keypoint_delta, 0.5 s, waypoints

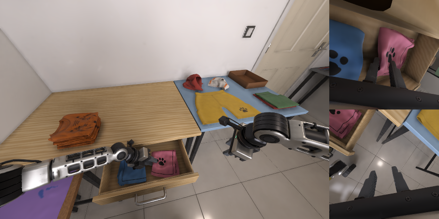R 258 416 227, 0 96 26, 51 -22 83, 36. L -64 599 248, 60 79 13, 77 -62 16, 24. Base. Head 0 42. Camera 1329, 0 67 74, 100 0 0

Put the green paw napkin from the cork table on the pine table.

L478478496 B500500500 E500500
